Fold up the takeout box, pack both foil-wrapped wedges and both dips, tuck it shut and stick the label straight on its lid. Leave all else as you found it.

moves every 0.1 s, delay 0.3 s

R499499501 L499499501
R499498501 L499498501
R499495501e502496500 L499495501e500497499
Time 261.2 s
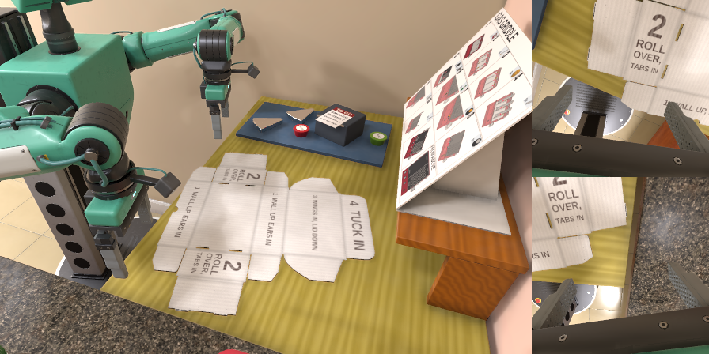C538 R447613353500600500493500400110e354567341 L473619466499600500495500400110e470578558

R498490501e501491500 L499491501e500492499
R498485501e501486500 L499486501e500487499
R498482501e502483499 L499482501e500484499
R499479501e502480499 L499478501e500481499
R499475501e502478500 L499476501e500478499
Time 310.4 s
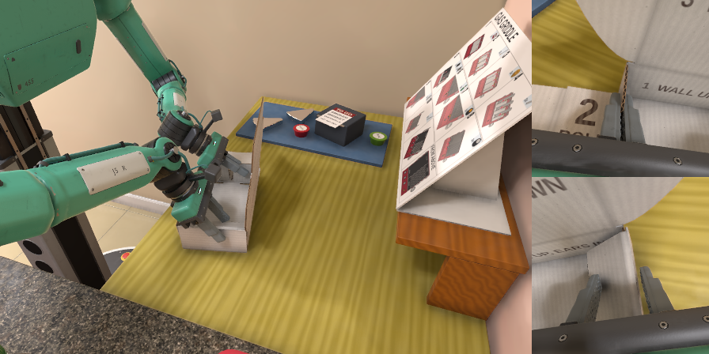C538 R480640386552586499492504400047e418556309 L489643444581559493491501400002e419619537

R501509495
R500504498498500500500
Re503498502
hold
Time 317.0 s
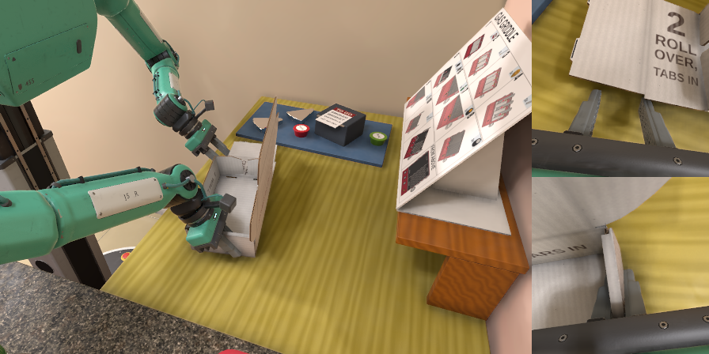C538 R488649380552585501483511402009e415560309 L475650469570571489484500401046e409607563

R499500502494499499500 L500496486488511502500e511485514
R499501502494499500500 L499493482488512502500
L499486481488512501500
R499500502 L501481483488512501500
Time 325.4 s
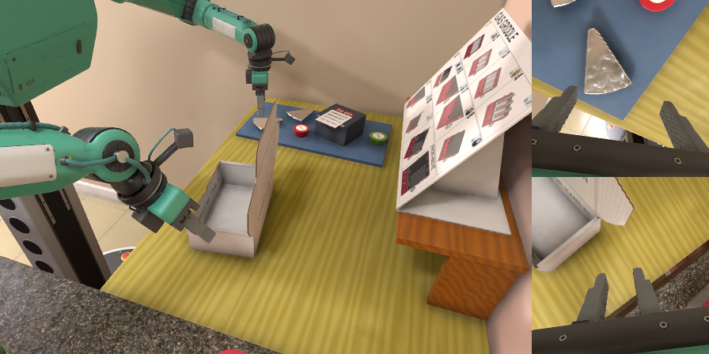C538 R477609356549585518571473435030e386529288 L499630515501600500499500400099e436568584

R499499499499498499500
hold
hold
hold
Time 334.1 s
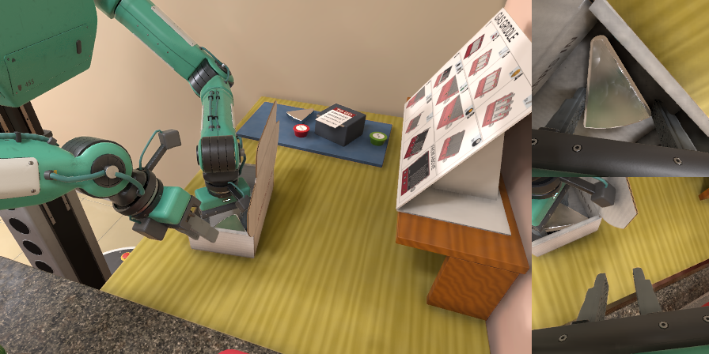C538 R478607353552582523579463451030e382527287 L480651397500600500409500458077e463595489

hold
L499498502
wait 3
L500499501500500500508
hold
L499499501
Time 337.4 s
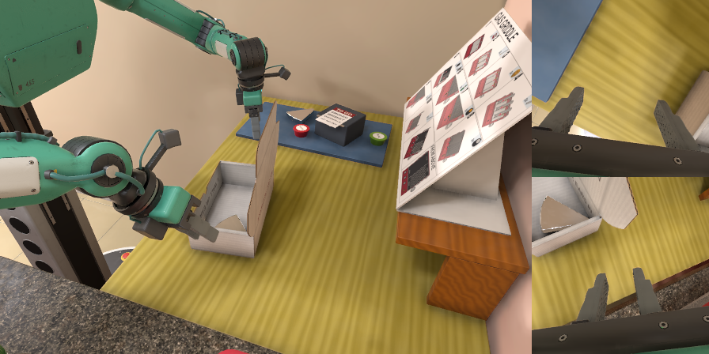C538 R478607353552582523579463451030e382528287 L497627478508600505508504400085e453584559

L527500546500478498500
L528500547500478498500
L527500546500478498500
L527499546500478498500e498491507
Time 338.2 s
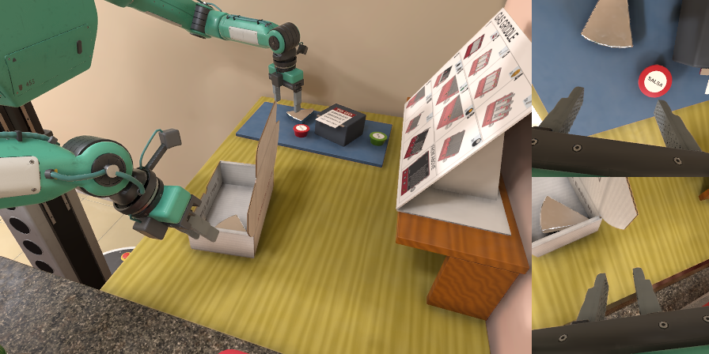C538 R478607353552582523579463451030e382527287 L521628518508599510567502426085e446575573

L506511511501494499500
L501506504
hold
hold
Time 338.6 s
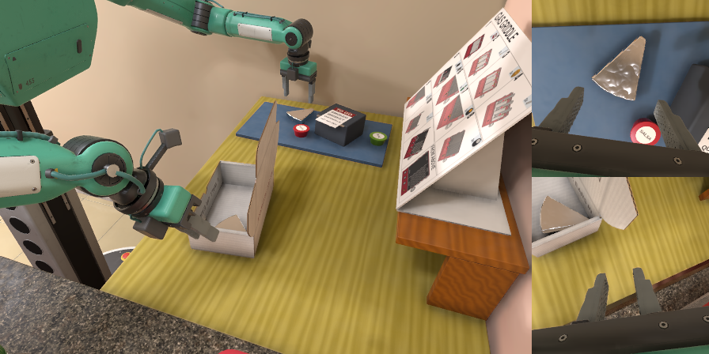C538 R478607354552582523579463451030e382527287 L530630533507599512584501445085e446574573

hold
hold
L499499499
L499499498
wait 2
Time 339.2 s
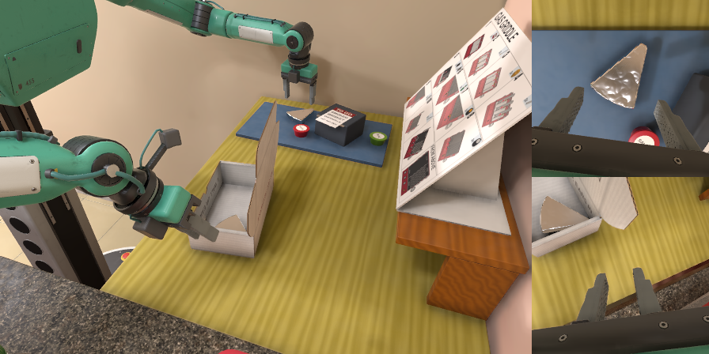C538 R478607354552582523579463451030e382527287 L531631534507599513585501447085e446575573

hold
L497511504500499500509
L495523507500498500500
L495530506
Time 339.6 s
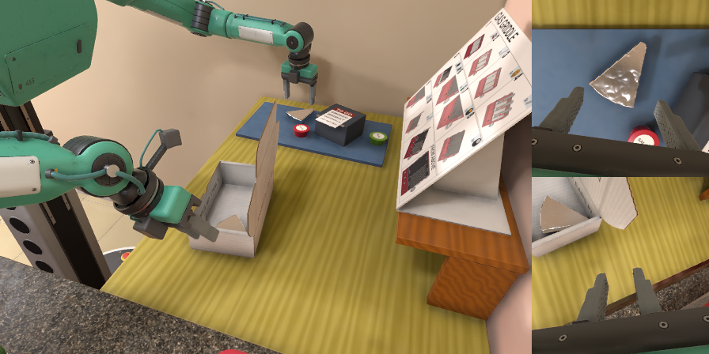C538 R478607354552582523579463451030e382527287 L531632534507599513585501447085e446575573

L497530504500499499500
L498527502
L499522500
L499513499500500500500
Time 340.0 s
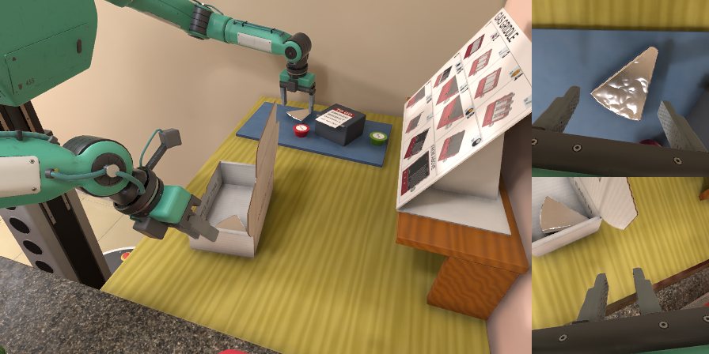C538 R478607354552582523579463451030e382527287 L529641536507599513586501449094e444577573

hold
hold
hold
L499501500499500500497
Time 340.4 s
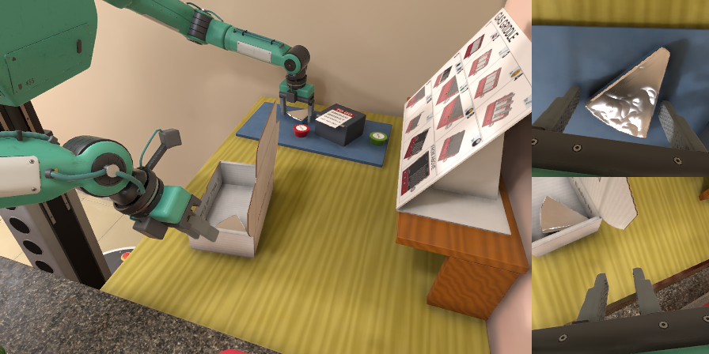C538 R478607353552582523579463451030e382527287 L529649536507599513586501449094e443581571

hold
hold
L499501500500500499497
hold
L499501500500500499497
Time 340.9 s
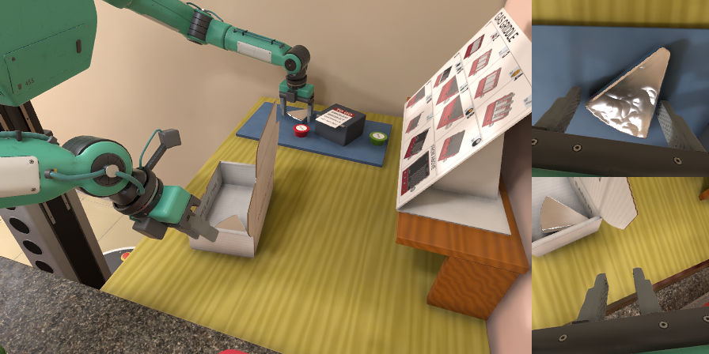C538 R478607353552582523579463451030e382527287 L529649536506599512586501449091e443581570

hold
L499501500499499500497
hold
L499501500500500499497
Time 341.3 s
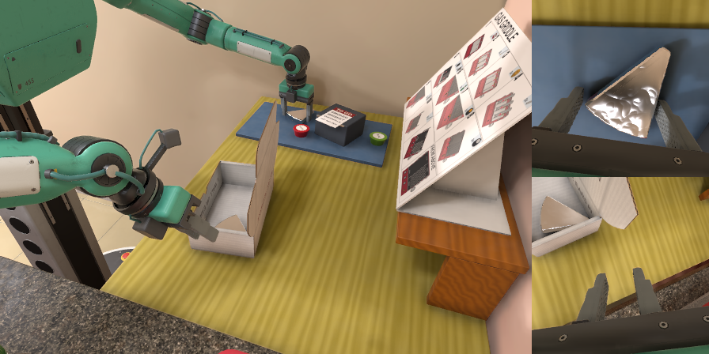C538 R478607353552582523579463451030e382527287 L529649536507599513586501449085e443581571

hold
L499501500500500500497
hold
hold
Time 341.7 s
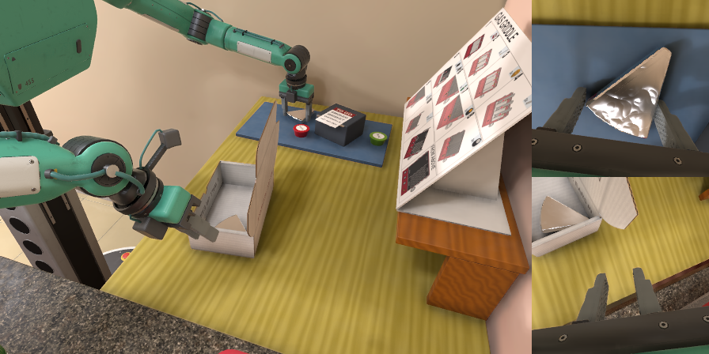C538 R478607353552582523579463451030e382527287 L529649536507599513586501449079e443581571

L499501501500500499497
hold
hold
L499500501
L500496501
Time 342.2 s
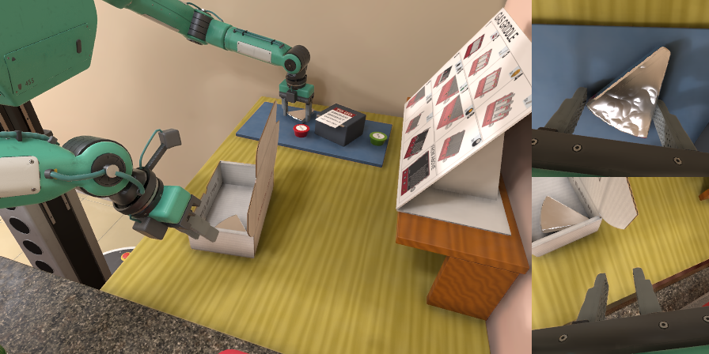C538 R478607353552582523579463451030e382527287 L529649536507599513586501449077e443581571

L499485501
L499471500
L498458500500500500500e505484508
L497452497e506482508
L489461484500501500500
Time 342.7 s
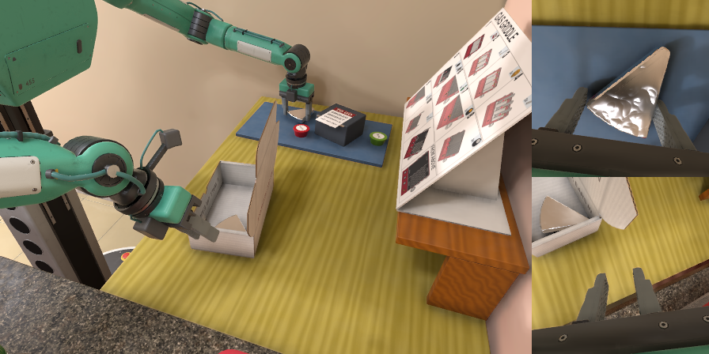C538 R478607354552582523579463451030e382527287 L529647536507599513586501449077e443580571

L480477468500502500500
L474489457500503500500
L472495453500503500500
L472498453500503500500
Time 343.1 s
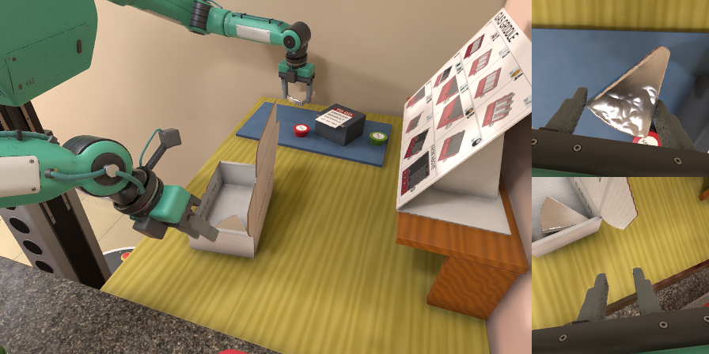C538 R478607354552582523579463451030e382527287 L528630534507599513586500449077e444574575

L472499452500503500500
L472499454500503501500
L472498453499504500500e509515479
L472498453499504500500e510514478
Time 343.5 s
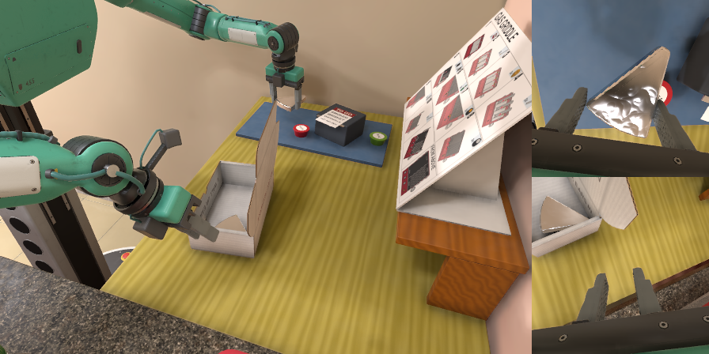C538 R478607353552582523579463451030e382527287 L517627514508599513584500445077e445578571

L472499453500503500500
L472499454500503500500
L472498453500503500500e517505474
L473498453500503500500e525494476
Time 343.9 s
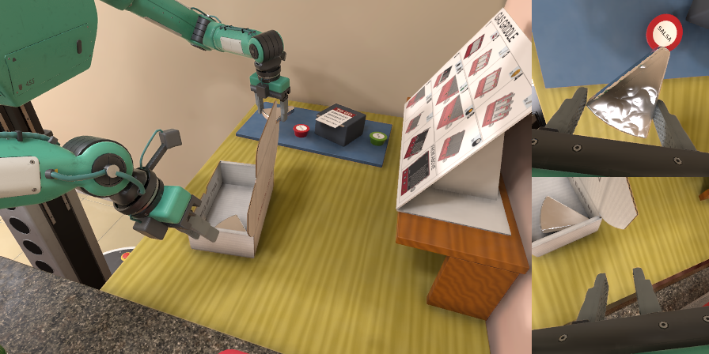C538 R478607353552582523579463451030e382527287 L506627494509599512581500441077e448584563

L474499452500503501500e527492472
L478500451499503501500e525495466
L482499450499504500500e526493462
L487500449500504500500e527491458
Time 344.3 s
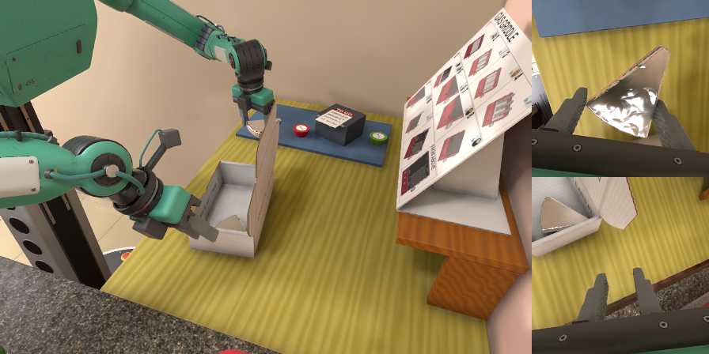C538 R478607353552582523579463451030e382527287 L495627474509599512578500437077e455587552

L491500448500503500500e525491454
L493500448499503500500e518497451
L494500451499503500500e510503452
L495503462e504505462
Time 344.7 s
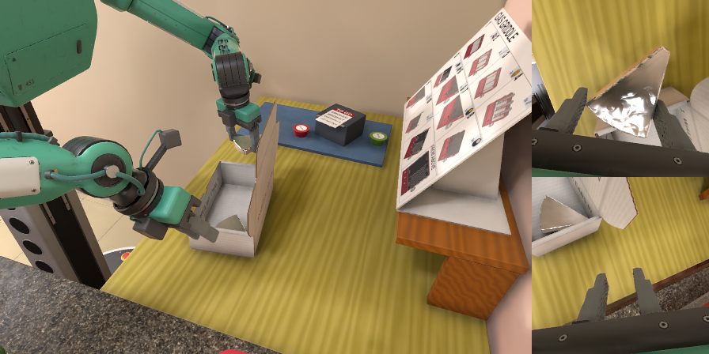C538 R478607353552582523579463451030e382527287 L488627452510599511575501433077e466584537

L496505476499501500500
L497505490
L499502498500501500500
hold
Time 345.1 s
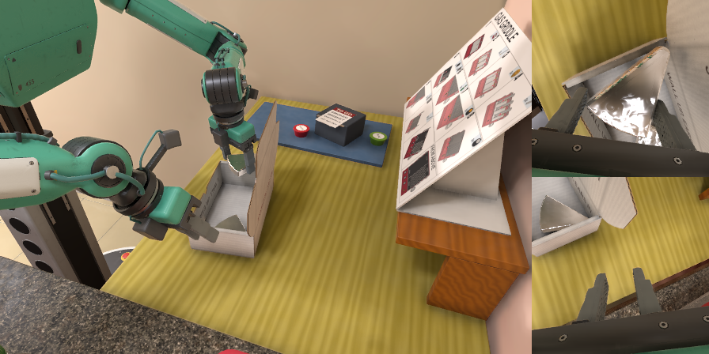C538 R478607353552582523579463451030e382527287 L486628432510599511572501431077e472584518

hold
hold
hold
L499499503
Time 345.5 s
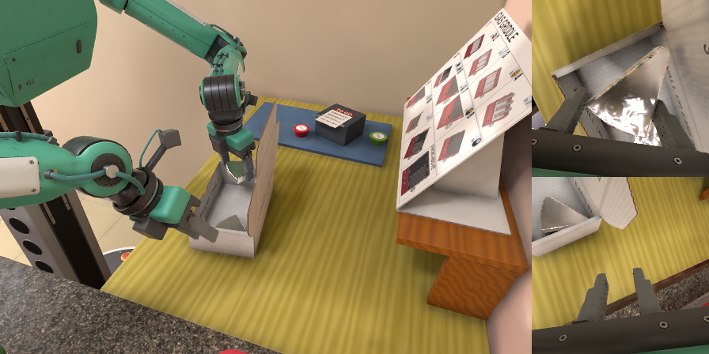C538 R478607353552582523579463451030e382527287 L485630429510599511571501430077e472585514

hold
hold
hold
L500510501
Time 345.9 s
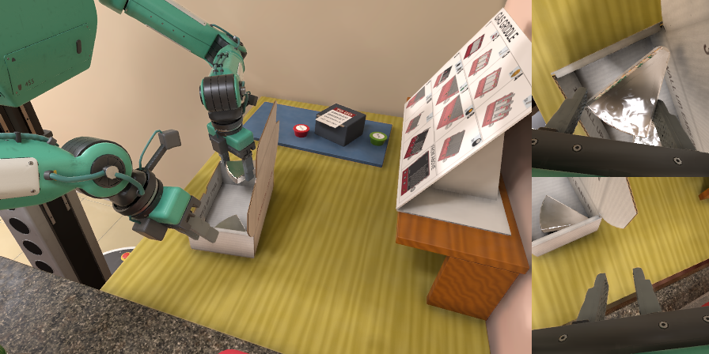C538 R478607353552582523579463451030e382527287 L485630429510599511571501430077e472585515

L500522501
L500532502
L500534501
L499529501
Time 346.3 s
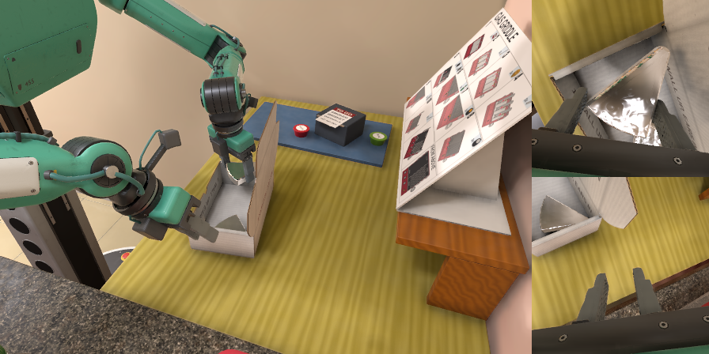C538 R478607353552582523579463451030e382527287 L485633429510599511572501430077e471586515

L499521501e497504500
L499516501
L500513501
L499507501
